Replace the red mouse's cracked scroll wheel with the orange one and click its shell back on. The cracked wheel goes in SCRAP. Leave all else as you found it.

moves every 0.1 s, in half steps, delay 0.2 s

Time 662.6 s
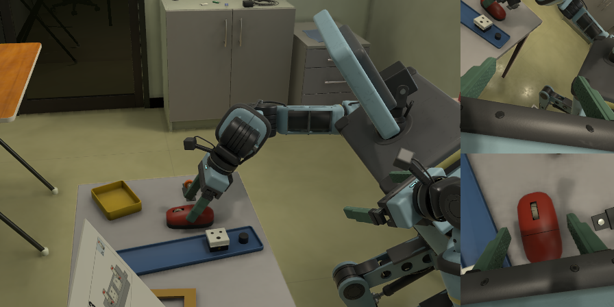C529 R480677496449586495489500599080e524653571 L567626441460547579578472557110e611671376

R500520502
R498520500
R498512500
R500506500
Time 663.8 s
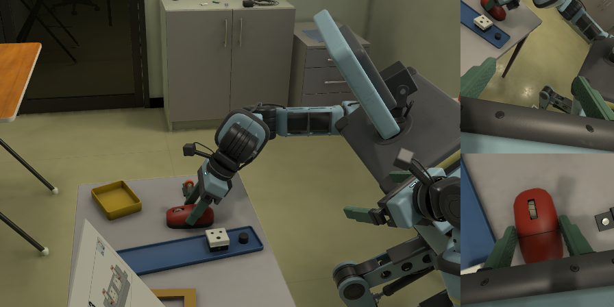C529 R479681497449586495489500599060e524655572 L567626441460547579578472557110e611671376

R500500500500500500490
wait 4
R500482500 L498502502
R502464498 L494504504502502502500
R510456494500490502500 L490506506502502504500
R520460489500478502500 L486508510504502506497
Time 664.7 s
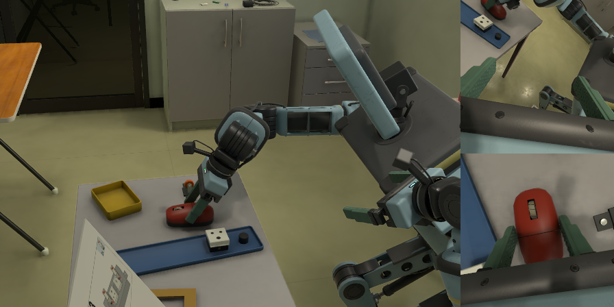C529 R480677496450586494489500599060e524653571 L566627441460546579578472556110e611672376

R526466489500468500500 L480512515504504508500
R530474487500464500500 L474516517506506508497
R532480483500462500500 L471520521508506510500
R534480483500462500500 L469520523508506512500
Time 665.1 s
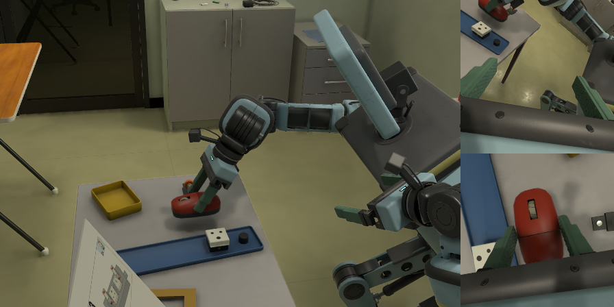C529 R485670494451586484468500595060e524650574 L562629444460542582581474553104e607677378

R534480485500462498500 L469520523506506512500
R534480485500462498500 L469522523506506512495
R532480485500462500500 L469522521508506512500
R534480485500462500500 L469522521508506512500
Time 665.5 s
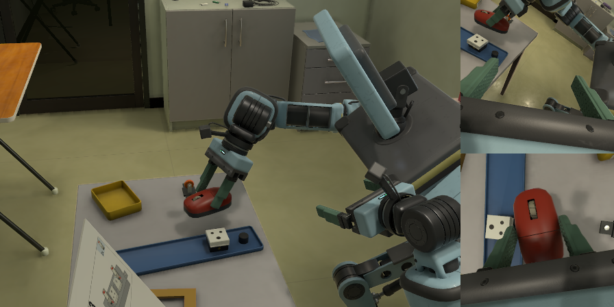C529 R492665490459586470442500581060e524650577 L555634449461533586585479548099e602686383

R534480487502462500500 L469520523508506512500
R534482487502462500500 L469520523508506512496
R534480485500462500500 L469520523508506510500e479540533
R534480485500462500500 L469520521508506510497
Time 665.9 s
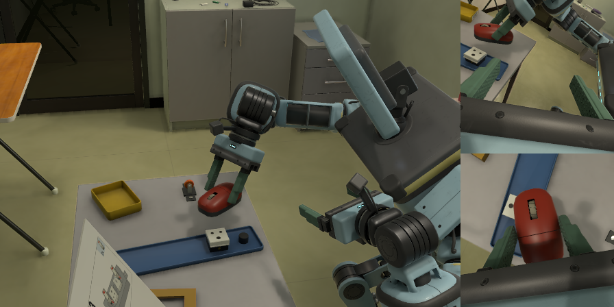C529 R499661487469586460421499561060e524649578 L548639453462524589589484542095e598695388

R536480487500462500500 L467522523508506512500
R536480487500464498500 L469522523508506512500
R534480487500464498500 L469522523508506512500
R534480489500462500500 L469520521508506512495
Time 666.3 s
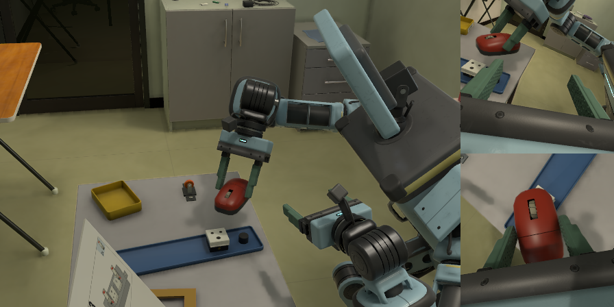C529 R507657484482586452407500536060e524648577 L541643458465515592592489537092e594703396

R536480489500462500500 L469520521506506512500
R536480489500462500500 L471520521506506512500
R536480487500462500500 L473520521508506510500
R534480489500464500500 L474518519506504508497
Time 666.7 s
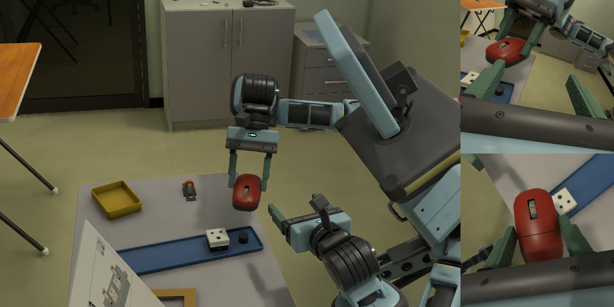C529 R514652482496586449400500507060e524647574 L534648463468507595595495532087e591710404

R534480489502464500500 L478514513504504508500
R532482491500466500500 L484510510504504506500
R526486493500474500500 L490506508504502504500
R516490496500482500500 L494504504
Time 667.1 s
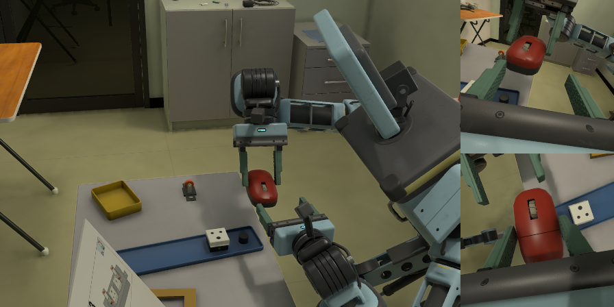C529 R522648479510586450402500480060e525646569 L529651466471501596596499529084e589713409

R508494498
hold
hold
hold
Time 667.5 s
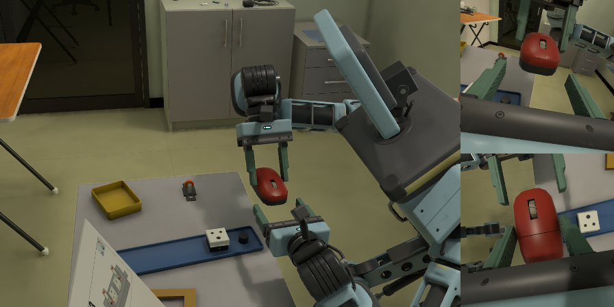C529 R524647479514586451404500472060e526645567 L528652466471500596596500529084e589714410

L494498514
L489498530500500500494
R500500500 L485498546e475502525
L483498554500500502493
L485498554
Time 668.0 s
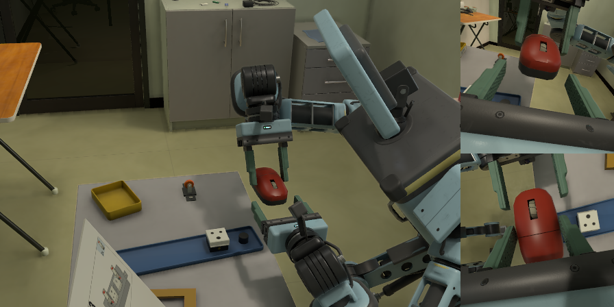C529 R524647479514586451404500472060e526645567 L526652471471500596596500529078e586714413

L489498544500500500500
L493500526
L496500512
hold
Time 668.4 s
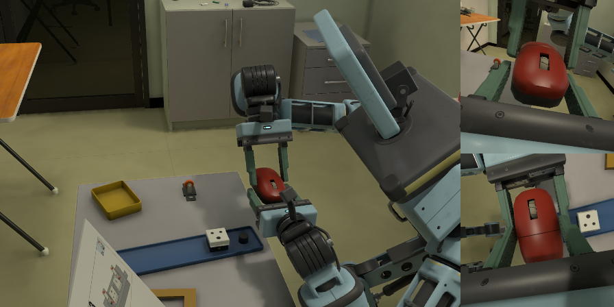C529 R524647479514586451404500472060e526645567 L523652481472500596596500528072e582714417

hold
L500500500500500500460
L500500500500500500460
L500500500500500500460
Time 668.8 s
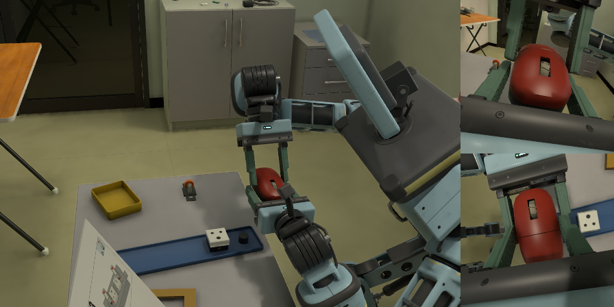C529 R524647479514586451404500472060e526645567 L523652482471500596596500529072e582714417

L500500500500500500490
L500500500500500500490
L500500500500500500490
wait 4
R500488500
R500478500
R500470500 L500500498
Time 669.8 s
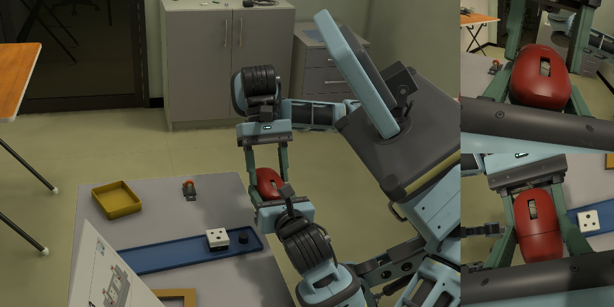C529 R524647479514586451404500472060e526644567 L523651482471500596596500529060e582714417

R500470500
R500472500
R502476500
R502484500
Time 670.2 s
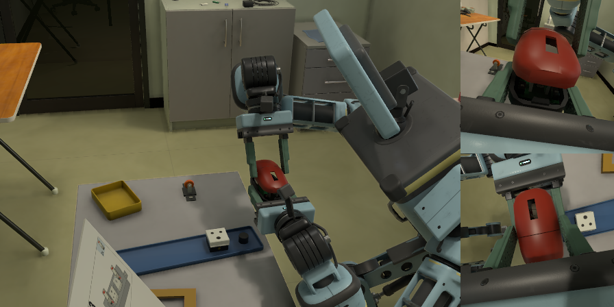C529 R524640479514586451404500472060e527640566 L523652482471500596596500529060e582714417

hold
hold
hold
R488500510
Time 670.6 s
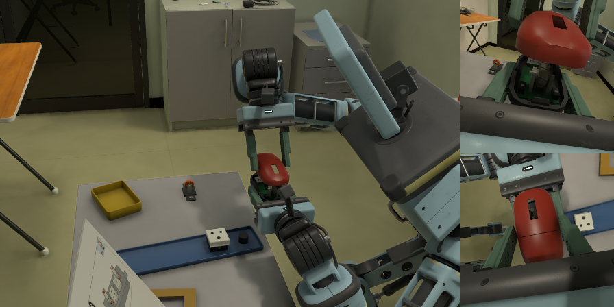C529 R524638479514586451404500472060e527638565 L523652482471500596596500529060e582714417

R475500527500502500500
R457498547500504500500
R444498563500504500500e493492554
R434500576500506500500e496492566
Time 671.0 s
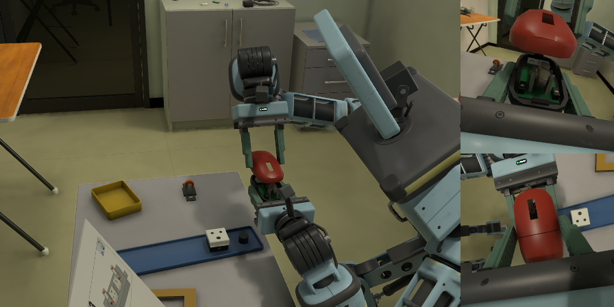C529 R519638484513586451404500473060e526639570 L523652482471500596596500529060e582714417

R432504578500506500500
R442528568502506500500
R451560555502508500500
R469582537500508500500
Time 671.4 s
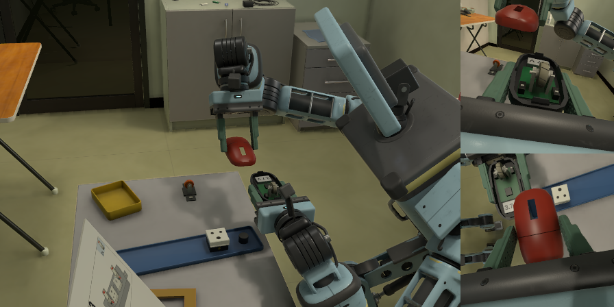C529 R505640500511586450403500478060e525640583 L523652482471500596596500529060e582714417

R489596520500506500500
R500602508500504500500
R502600502500504498500 L500500500
R502590502500504498500
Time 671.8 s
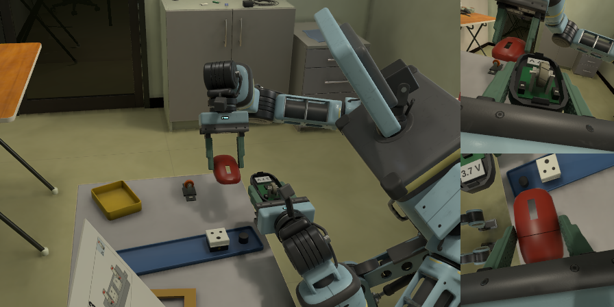C529 R501660506509586450402500482060e525654592 L523652482471500596596500529060e582714417

R502576502500504500500
R502560502
R500546502
R500536500
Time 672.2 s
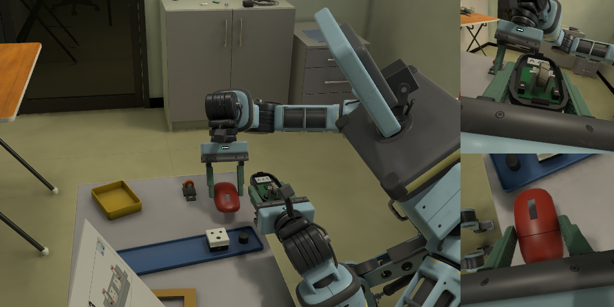C529 R502677506508586450401500485060e526665597 L523652482471500596596500529060e582714417

R500528500
R500518500
R500510500500500500520
hold
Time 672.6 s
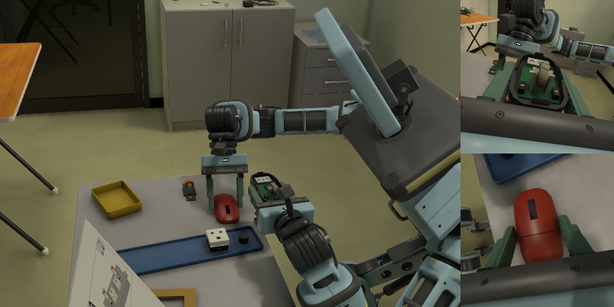C529 R502684506508586450401500485060e527668598 L523652482471500596596500529060e582714417

hold
hold
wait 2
R500484500
R500468500
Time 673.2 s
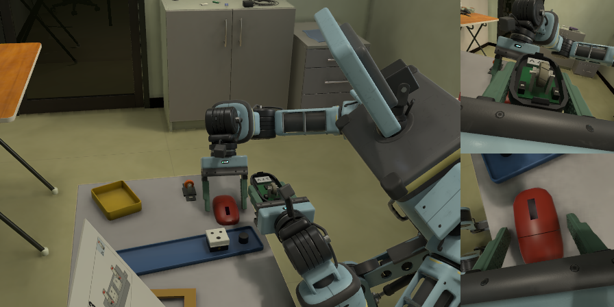C529 R502684506508586450401500485080e527669598 L523652482471500596596500529060e582714417

R502450496
R504438492
R508422484500498500500
R511412474500496500500
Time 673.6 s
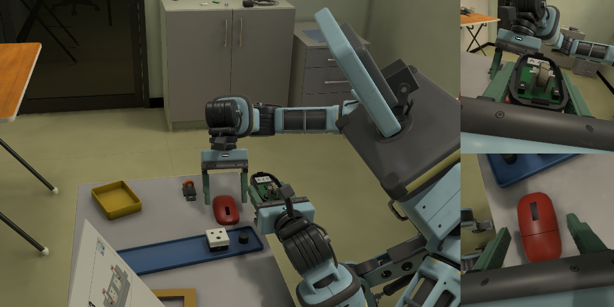C529 R502676506508586450401500485080e526663595 L523652482471500596596500529060e582714417

R515406470500494502500
R515406468502494500500
R517406466502494500500
R523410459500494500481
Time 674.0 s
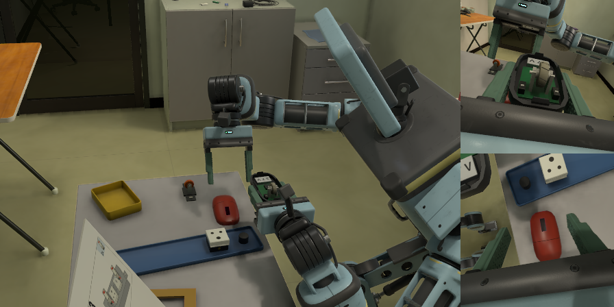C529 R504657500509586450402500482080e524650586 L523652482471500596596500529060e582714417

R537428449500494500500
R550450437500492502460
R560474426500492502500
R564494426500494500473
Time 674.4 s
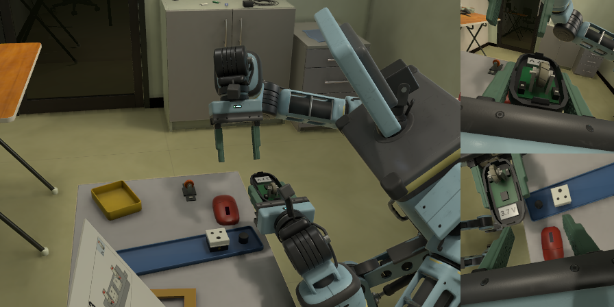C529 R511639490512586451403500477055e526637573 L523652482471500596596500529060e582714417

R556506437500496500500
R545514451500496500495
R525524473
R508530492
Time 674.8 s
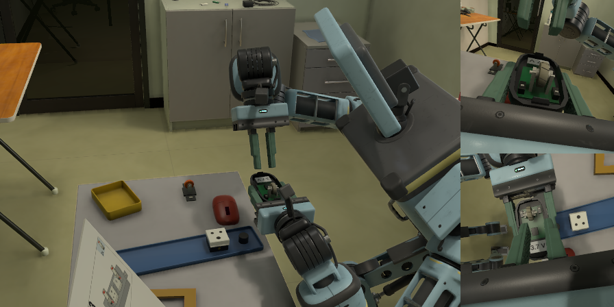C529 R524638476514587452404500472017e528635563 L523652482471500596596500529060e582714417

R498524500
R498512500
R500504500
hold
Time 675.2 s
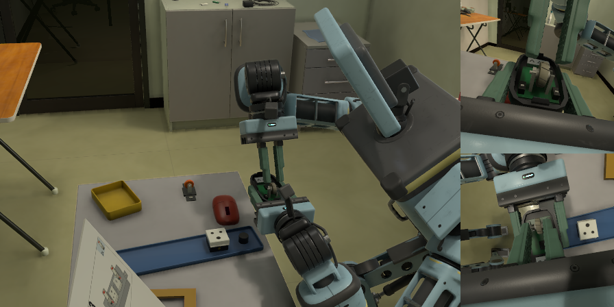C529 R526643473514587452404500472017e528638563 L523652482471500596596500529060e582714417

hold
R500500500500500500482
hold
hold
hold
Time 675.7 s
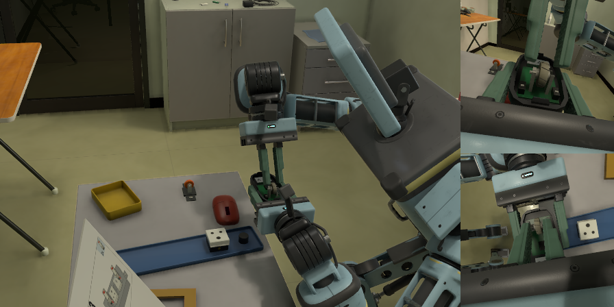C529 R526643473514587452404500472007e528639563 L523652482471500596596500529060e582714417

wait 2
R500486500
R498472502500502500500
R482468508500508500500
R458474515498516500500
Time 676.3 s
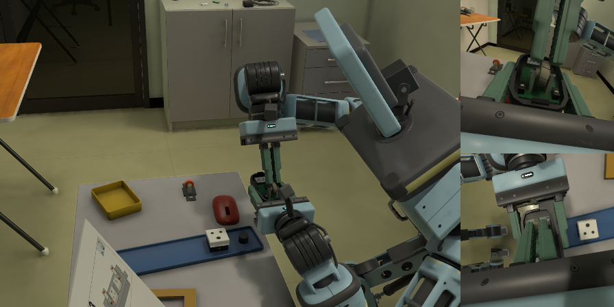C529 R526641473514587452404500472006e528637562 L523652482471500596596500529060e582714417

R433488526496524502500
R419502532496530502500
R413518534496534502500
R413530534498536502500
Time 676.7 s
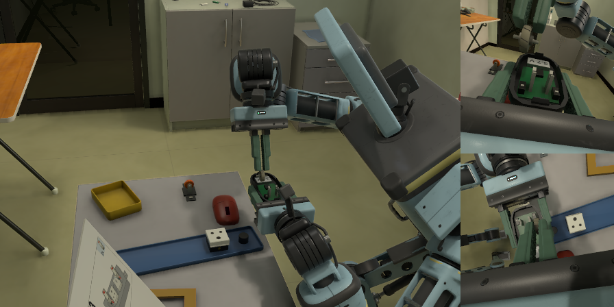C529 R515637478507586449401499486006e528635567 L523652482471500596596500529060e582714417

R413534534498536502500
R413536532496536500500
R413536532496534500500
R415534534496534502500
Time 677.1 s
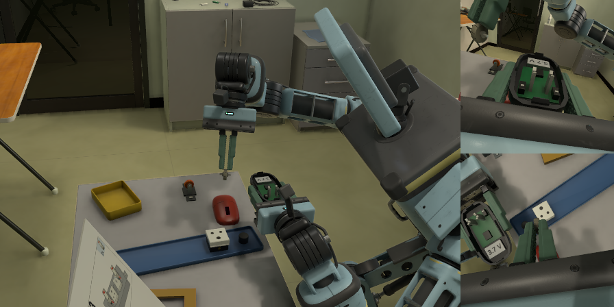C529 R496644485492585448401498513006e526639574 L523652482471500596596500529060e582714417

R415534536496536502500
R415534534496536502500
R413536534498534502500
R415536534498534502500
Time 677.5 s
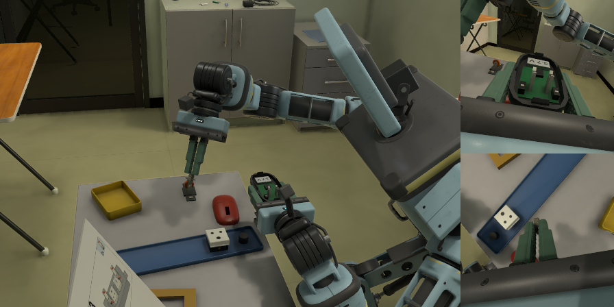C529 R477652493478584450408499539006e525642578 L523652482471500596596500529060e582714417

R415534536496536502500
R415534536496536502500
R415534536498534502500
R415534534498534502500
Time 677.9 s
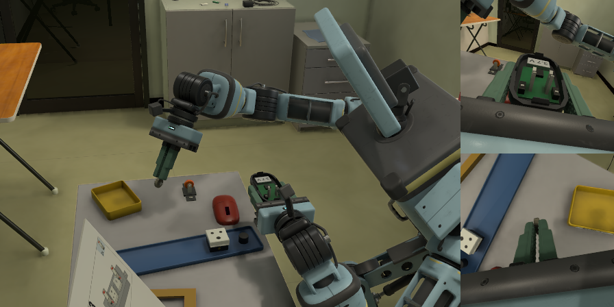C529 R458660501465582456421499562006e525645578 L523652482471500596596500529060e582714417

R417532534496534504500
R425530532496532504500
R451528521498520502500
R476524509500510500500
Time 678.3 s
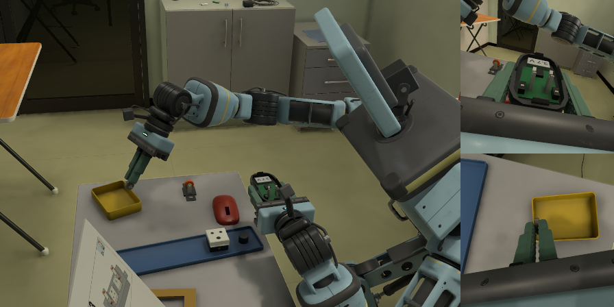C529 R440668508453581465439500580006e525645571 L523652482471500596596500529060e582714417

R492516502
hold
hold
hold
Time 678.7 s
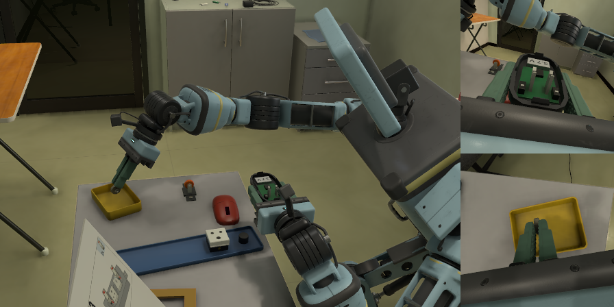C529 R435672511451581468445500584006e525646568 L523652482471500596596500529060e582714417

R504512498
R510526496
R512532496
R510530494
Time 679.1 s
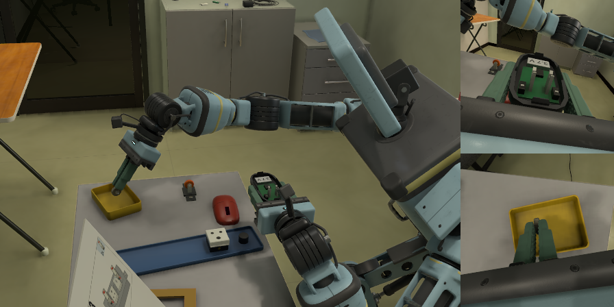C529 R436675510451581468445500584006e525648570 L523652482471500596596500529060e582714417

R506522496
R502512498500500500516
hold
hold
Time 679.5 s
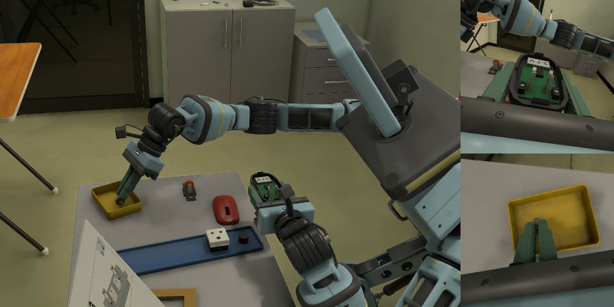C529 R437680509451581468445500584008e524651573 L523652482471500596596500529060e582714417

hold
hold
hold
R500486500500502500500
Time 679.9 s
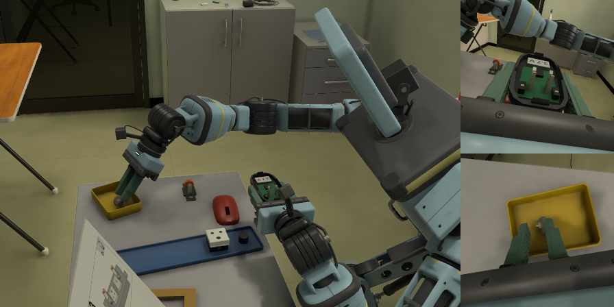C529 R437680509451581468445500584022e524651573 L523652482471500596596500529060e582714417

R502470502500506498500
R514452508502512496500
R530442515502516496500
R551460525502516496500
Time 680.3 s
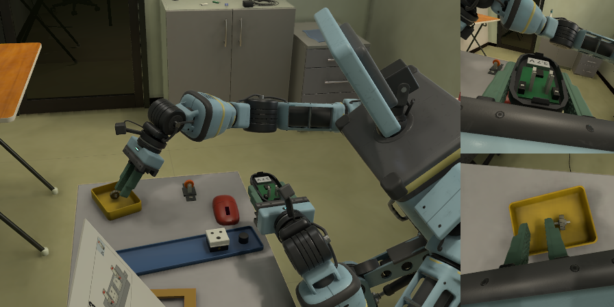C529 R439674510451582471449500586022e525648572 L523652482471500596596500529060e582714417

R569486534502516494503
R579502538502518494500
R585502540502518494500
R589502540502518492500
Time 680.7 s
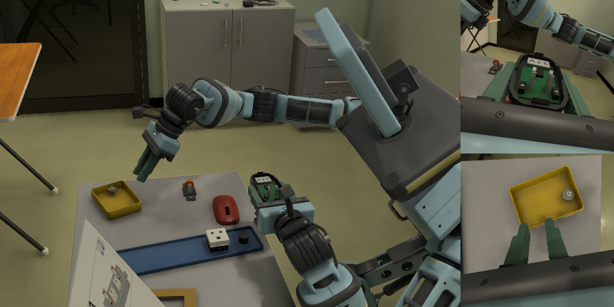C529 R452668517449584479461500592025e524647586 L523652482471500596596500529060e582714417

R591502542502518492500
R587504540504516494500
R581508538504516494500
R557518525502512494500
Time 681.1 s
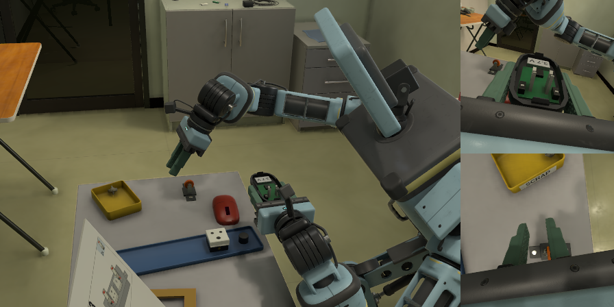C529 R471667525450586487474500597025e526648599 L523652482471500596596500529060e582714417

R524528511
R504524502
R500510500
hold
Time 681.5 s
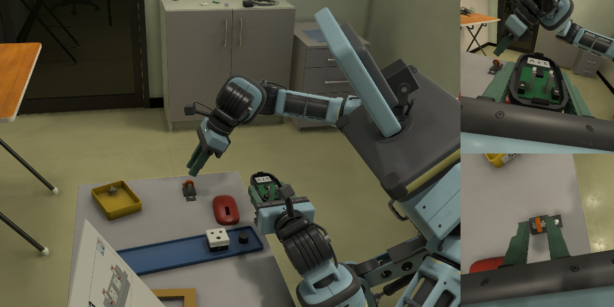C529 R478671529451587490479500598025e527650603 L523652482471500596596500529060e582714417

hold
R496510498
R494520496500500500492
R494526496
R496524498500502500500
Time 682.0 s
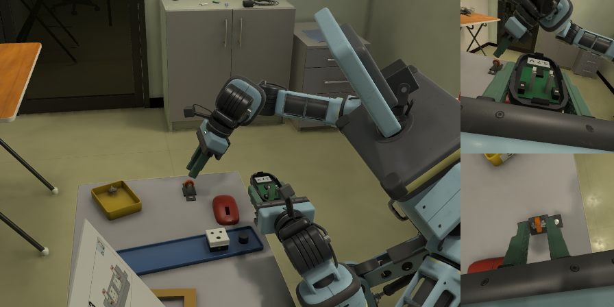C529 R478673528452587490479500598025e527652603 L523652482471500596596500529060e582714417

R500516500
R502508500
hold
hold
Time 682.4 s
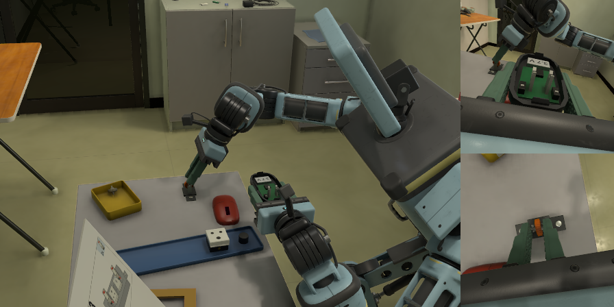C529 R478677528452587490480500598017e527653603 L523652482471500596596500529060e582714417

R498500500500500500483
hold
hold
hold
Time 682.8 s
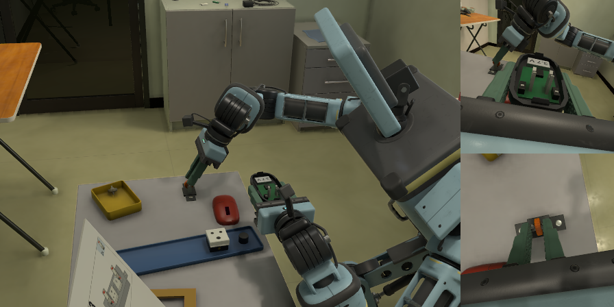C529 R477678528452587490480500598008e527654603 L523652482471500596596500529060e582714417

hold
hold
R502484500
R502466496500498500500
R510458486500488500500
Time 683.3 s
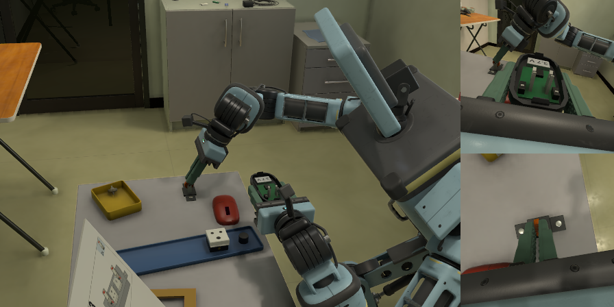C529 R477676528452587490480500598006e527653603 L523652482471500596596500529060e582714417

R517460474500478500500
R525464461500470500500
R531464453500466500500
R533466451500464500500
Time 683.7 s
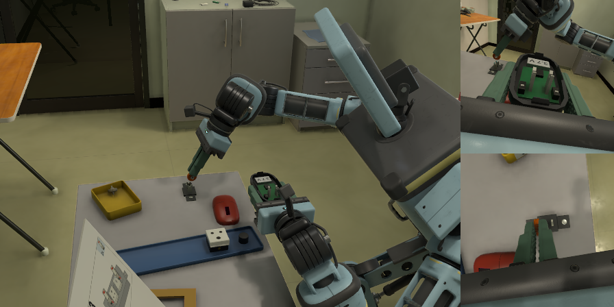C529 R481668523454587483466500594006e526649601 L523652482471500596596500529060e582714417

R533466453500462500500
R533468453500462500500
R533468453500462500500
R533466451500462500500
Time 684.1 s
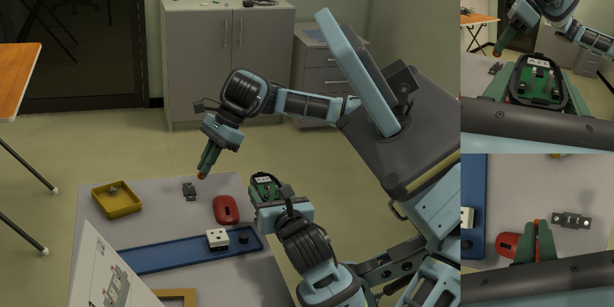C529 R488660512460587471441500580006e526646596 L523652482471500596596500529060e582714417

R533466453500462500500
R535466453500464500500
R535466453500464500500
R535468453500462500500
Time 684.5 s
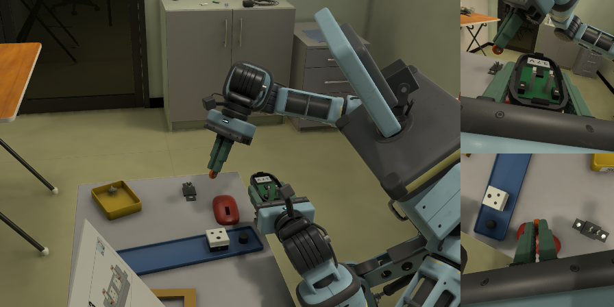C529 R495653502470587461420500560006e525643589 L523652482471500596596500529060e582714417

R535468453498462500500
R535466453498462500500
R535466455500462500500
R535466455500464500500
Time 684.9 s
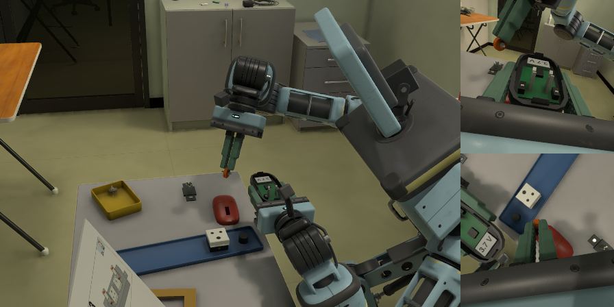C529 R503645491483587453406500535006e525639581 L523652482471500596596500529060e582714417

R535468455500464500500
R537470457500462500500
R541476459500462500500
R547484465500464500500
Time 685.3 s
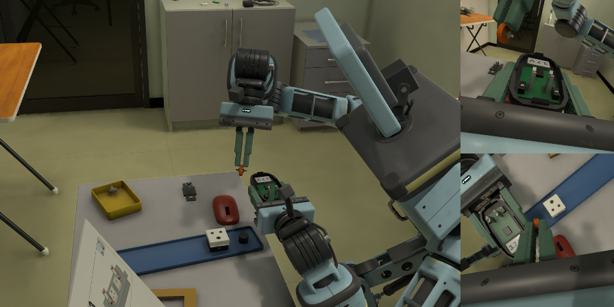C529 R511638482497587450400500507006e527635571 L523652482471500596596500529060e582714417

R553492471500464500500
R551500477500466500500
R544506481500472500500
R528514489500484500500
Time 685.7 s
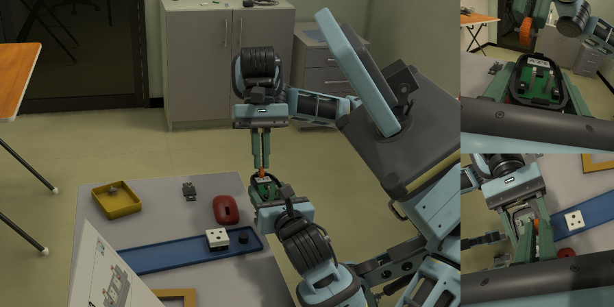C529 R522636475510587451402500479006e529634563 L523652482471500596596500529060e582714417

R512518496500494500500
R502512500
hold
hold
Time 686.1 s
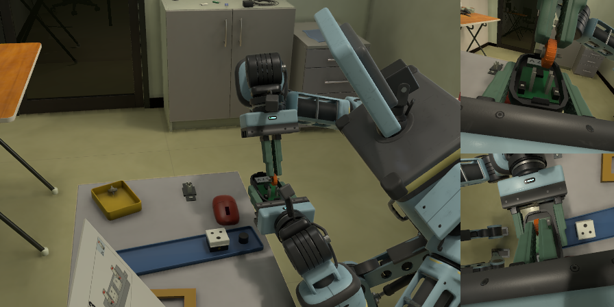C529 R526639473514587452404500472006e528636562 L523652482471500596596500529060e582714417

R500510500
R498520500
R498518500
R500512500
